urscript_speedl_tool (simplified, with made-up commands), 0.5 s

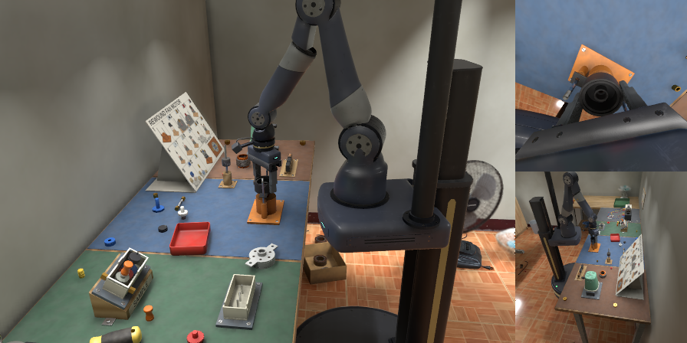R -2 568 1193, 0 100 1, -58 -1 82, 68. Base. Camera 668, -2 40 92, 100 5 0

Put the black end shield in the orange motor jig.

speedl(in_tool([0.000, -0.002, 0.040, 0.00, 0.00, 0.00]), a=5)
rq_move(121)
set_base([0.000, 0.000, 0.000])
